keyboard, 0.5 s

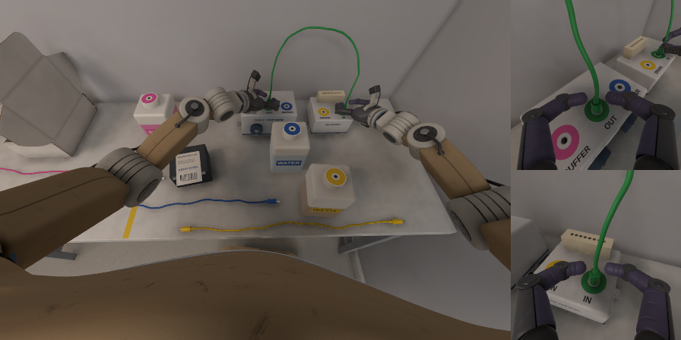R 321 492 559, -27 40 88, 96 -1 30, 23, tips 0 -20 130, 0 19 130. L 51 460 549, 60 45 66, 74 0 -68, 22, tips 0 20 130, 0 -19 130. Base. Head 6 60. Camera 1409, 0 87 49, 100 0 0

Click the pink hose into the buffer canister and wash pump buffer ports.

R> thumb 0 3 0 index 0 -4 0 L> thumb 0 -4 0 index 0 4 0
